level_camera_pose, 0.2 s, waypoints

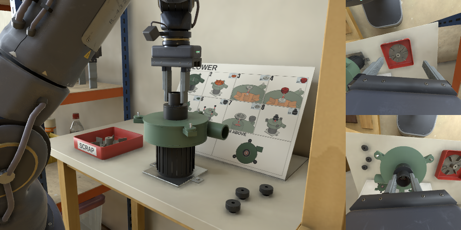R 7 108 660, 0 100 0, -85 0 53, 35. L -258 94 840, 1 100 0, -53 0 85, 110. Base. Camera 304, 0 23 97, 100 0 0
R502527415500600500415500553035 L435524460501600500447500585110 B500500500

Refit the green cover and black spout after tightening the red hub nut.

R502527415500600500415500553054 L435523460
